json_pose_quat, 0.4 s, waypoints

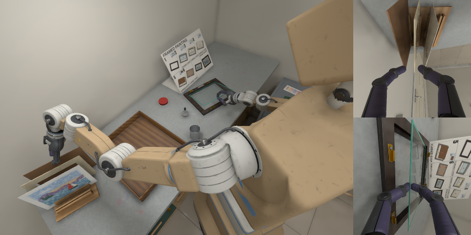R 571 -106 53, 79 26 -55, 54 11 83, 0, tips 0 -8 146, 0 4 145. L 389 785 255, -4 57 -82, -98 -20 -9, 25, tips 0 21 146, 0 -21 146. Base. Camera -98 384 872, 60 -17 -78, -36 -93 -7
{"right": {"position": [0.571, -0.106, 0.053], "rotation": [0.264, 0.539, 0.697, 0.394], "gripper": 0.000, "thumb": [0.000, -0.008, 0.146], "index": [0.000, 0.004, 0.145]}, "left": {"position": [0.389, 0.785, 0.255], "rotation": [0.222, -0.748, 0.592, 0.203], "gripper": 0.025, "thumb": [0.000, 0.021, 0.146], "index": [0.000, -0.021, 0.146]}, "base": [0.000, 0.000, 0.000]}

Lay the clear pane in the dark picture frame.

{"right": {"position": [0.577, -0.105, 0.053], "rotation": [0.229, 0.558, 0.715, 0.354], "thumb": [0.000, -0.011, 0.146], "index": [0.000, 0.006, 0.145]}}
